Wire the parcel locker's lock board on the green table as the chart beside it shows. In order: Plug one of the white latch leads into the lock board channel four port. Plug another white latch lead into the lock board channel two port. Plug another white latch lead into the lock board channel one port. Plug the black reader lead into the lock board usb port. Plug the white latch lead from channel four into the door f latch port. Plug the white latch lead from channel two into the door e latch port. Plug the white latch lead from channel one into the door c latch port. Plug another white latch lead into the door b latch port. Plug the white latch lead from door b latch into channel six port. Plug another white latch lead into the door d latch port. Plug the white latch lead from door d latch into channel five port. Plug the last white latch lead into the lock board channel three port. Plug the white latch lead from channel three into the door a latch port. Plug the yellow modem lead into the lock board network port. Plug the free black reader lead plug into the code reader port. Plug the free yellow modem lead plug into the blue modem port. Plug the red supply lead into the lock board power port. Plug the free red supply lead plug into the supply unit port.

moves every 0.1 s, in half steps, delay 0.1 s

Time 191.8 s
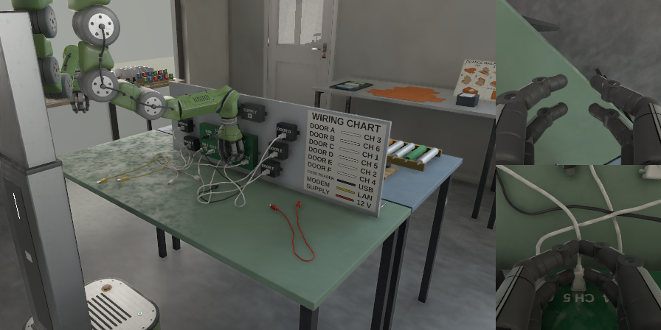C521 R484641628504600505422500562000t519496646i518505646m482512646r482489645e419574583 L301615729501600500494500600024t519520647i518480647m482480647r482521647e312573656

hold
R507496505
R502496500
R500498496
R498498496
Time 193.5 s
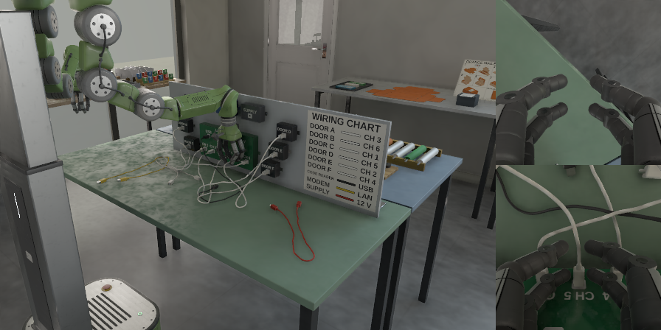C521 R484640628505600506422500562021t519480647i518517646m482519647r482481646e417574581 L302615729501600500494500600024t519520647i518480647m482480647r482521647e312573656

R484470479t500502500i500499500
R477458470496500502500m500499500r500501500
R464452459496502504500
R456454454496506504500m500499500
R446462461494518505500
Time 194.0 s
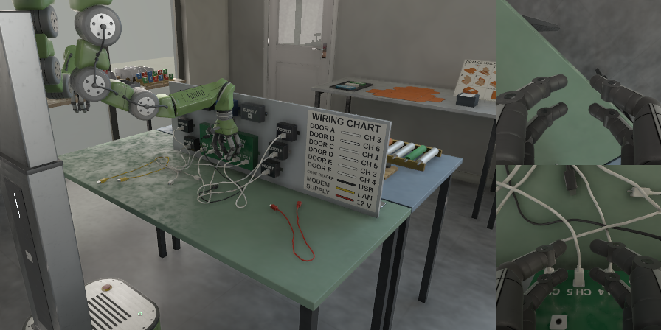C521 R479632622503600504422500562025t519480647i518521647m482521647r482479646e412572578 L302615729501600500494500600024t519520647i518480647m482480647r482521647e312573656

R439470473494534505500
R433480494497556506500
R429490512498574504500
R428500526498588504500
R429504536500592502500
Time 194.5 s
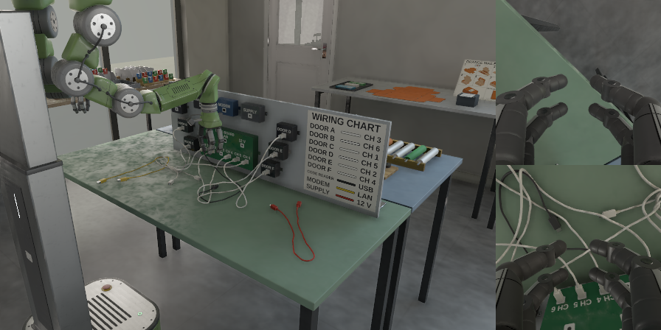C521 R464626618501600501450500587024t519480647i518520647m482520647r482480647e401568572 L302615729501600500494500600024t519520647i518480647m482480647r482521647e312573656

R431508540500594502500e479488494
R435510536500594502500e483504493 Le500498500
R442514525502594502500e485504491
R449518513502588502500e483500485
R464526499502574502500
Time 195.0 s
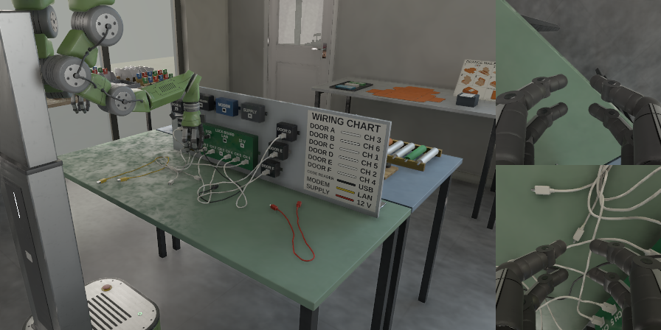C521 R447628627501600500530500595024t519480647i518520647m482520647r482480647e395567569 L302615729501600500494500600024t519520647i518480647m482480647r482521647e312573656

R477536488500556500500
R487542487500534500500
R491542489500516500500
R495536492
R497526494
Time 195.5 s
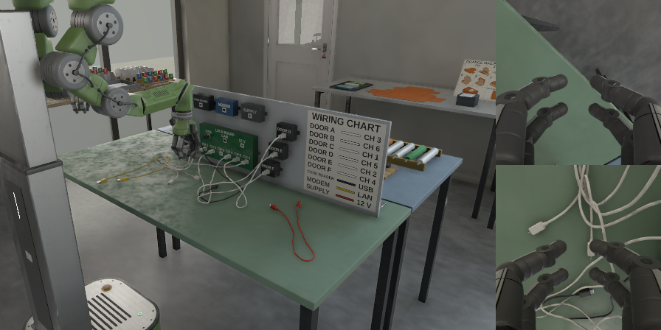C521 R441637626500600499567500574024t519480647i518520647m482520647r482480647e393568566 L302615729501600500494500600024t519520647i518480647m482480647r482521647e312573656

R500514496
R500504496
hold
hold
R500502498
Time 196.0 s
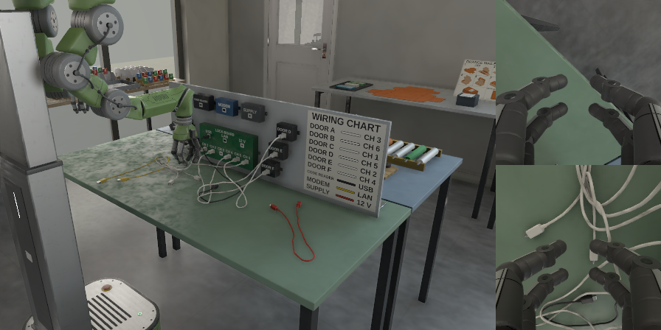C521 R440641625501600500567500574024t519480647i518520647m482520647r482480647e392569566 L302615729501600500494500600024t519520647i518480647m482480647r482521647e312573656

R502508498
R502516498
R502520498
R504526496
R504530496502500502500
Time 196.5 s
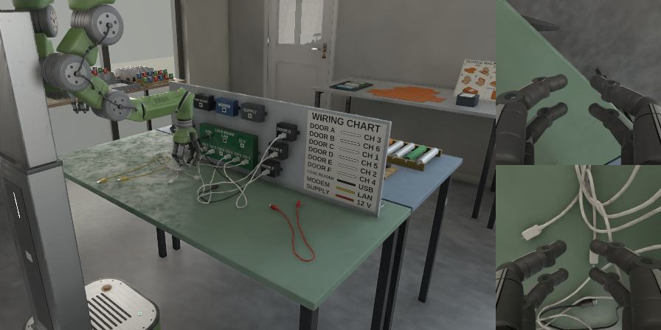C521 R441645625500600500567500574024t519480647i518520647m482520647r482480647e393571566 L302615729501600500494500600024t519520647i518480647m482480647r482521647e312573656

R504532498
R506532501
R508530503
R511528509
R512522517
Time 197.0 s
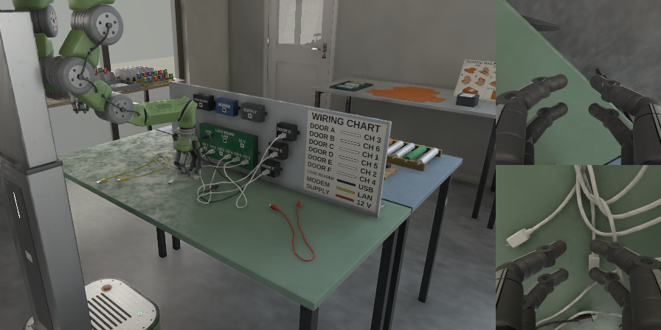C521 R443653627500600500567500574024t519480647i518520647m482520647r482480647e395574569 L302615729501600500494500600024t519520647i518480647m482480647r482521647e312573656

R512514521
R510512517
R505516510
R500516504
R500512502
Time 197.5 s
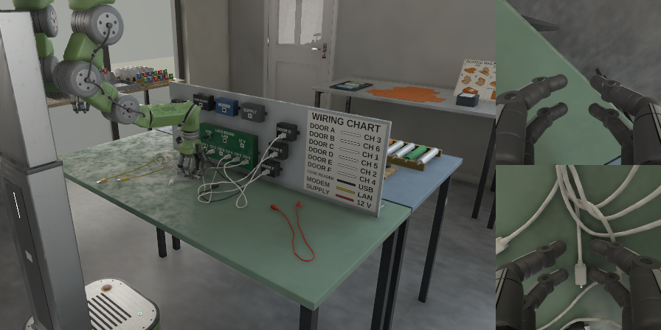C521 R445657631500600500567500574024t519480647i518520647m482520647r482480647e398575573 L302615729501600500494500600024t519520647i518480647m482480647r482521647e312573656

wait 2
Rm500501500
hold
Rt500503500i500497500m500498500r500503500
Rt500505500i500495500m500495500r500505500
Rt500505500
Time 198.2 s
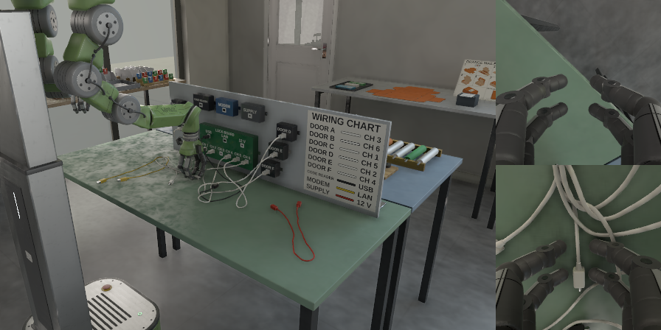C521 R445658631500600500567500574022t519481647i518519647m482519646r482481646e398575573 L302615729501600500494500600024t519520647i518480647m482480647r482521647e312573656

R498502496t500505500i500495500m500495500r500505500
Rt500505500i500495500m500495500r500505500
Rt500505500i500495500m500495500
Rt500505500i500495500m500499500r500502500
Rt500505500i500495500m500501500r500499500
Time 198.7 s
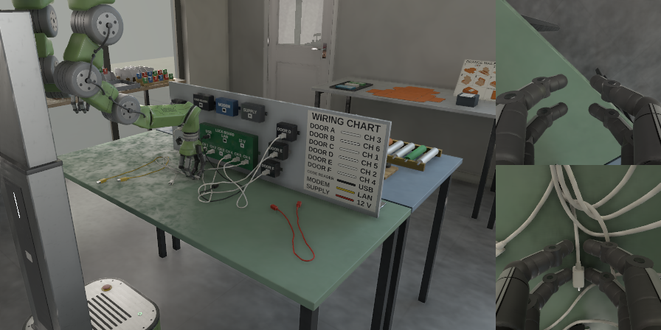C521 R445658631500600500567500574007t519489647i518512647m482513647r482485647e398575573 L302615729501600500494500600024t519520647i518480647m482480647r482521647e312573656

Rt500505500i500495500m500501500r500500499
Rt500505500i500495500
Rt500505500i500494500
Rt500506500
Rt500506499i500493499r500499501
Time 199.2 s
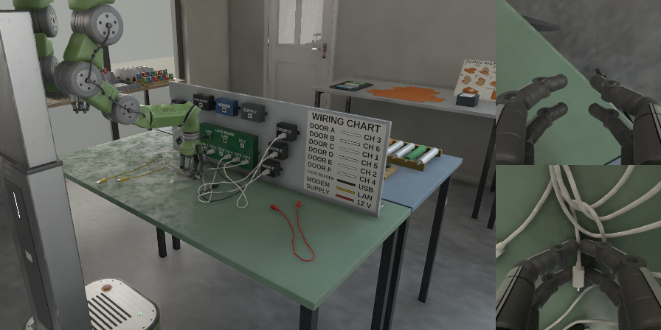C521 R445658631500600501567500574000t519494648i518509648m482514647r482485646e398575573 L302615729501600500494500600024t519520647i518480647m482480647r482521647e312573656

Rt500509496i500488495m500490497r500508498
Rt500522487i500469481m500471485r500527487
Rt500533477i500455465m500457471r500542472
R497502494t500535473i500452459m500455465r500545466
R493494491t500533475i500454461r500544468
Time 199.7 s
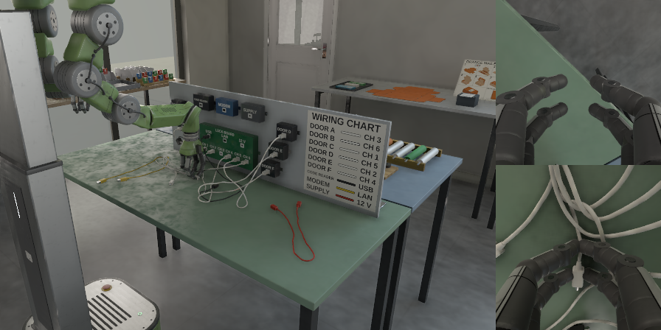C521 R445658631500600501567500574000t519497647i518506647m482511646r482487646e398575573 L302615729501600500494500600024t519520647i518480647m482480647r482521647e312573656

R491484485m500456466
R490468479
R492456473500496500500
R496450472500482500500
R504450476498464500500
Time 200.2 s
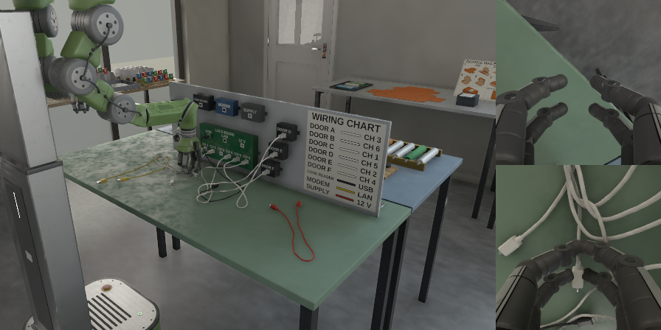C521 R443652627500600501567500575000t519498646i518506647m482511646r482487645e395573569 L302615729501600500494500600024t519520647i518480647m482480647r482521647e312573656

R511450485498438500500
R519450492498418500500
R524454502500406500500
R529458507500402500500
R533462513500400500500
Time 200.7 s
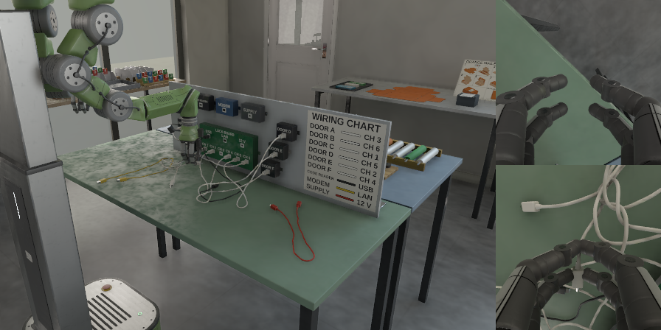C521 R446640624500600500516500599000t519498646i518507647m482511646r482487645e394571568 L302615729501600500494500600024t519520647i518480647m482480647r482521647e312573656

R538466519500400500500
R540474525500406498500
R541482531500416498500
R535498535500440498500
R532510539502460498500
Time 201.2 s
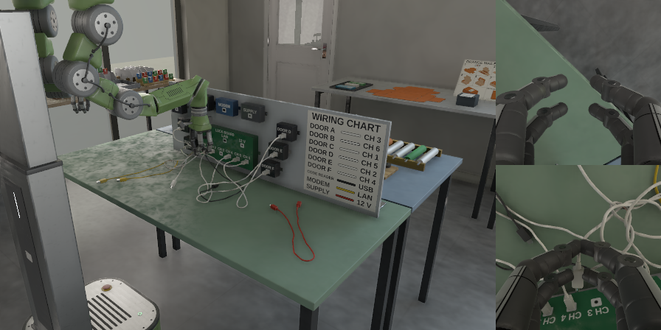C521 R457632631500600500433500574000t519498646i518507647m482511646r482487645e403571577 L302615729501600500494500600024t519520647i518480647m482480647r482521647e312573656

R525530536
R523542530502494500500
R516542519
R509530507502500498500
R502516500
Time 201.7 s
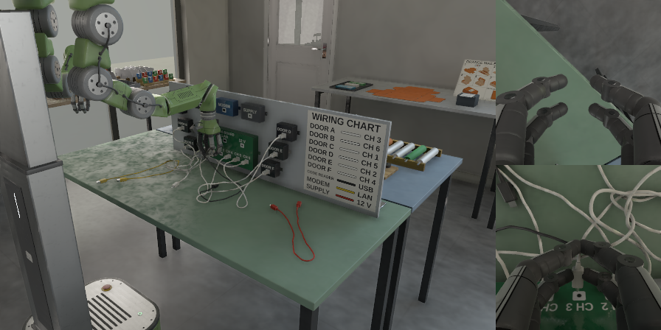C521 R463641639500600501424500565000t519498646i518506647m482511646r482487645e409573583 L302615729501600500494500600024t519520647i518480647m482480647r482521647e312573656

hold
R500500498
hold
hold
hold
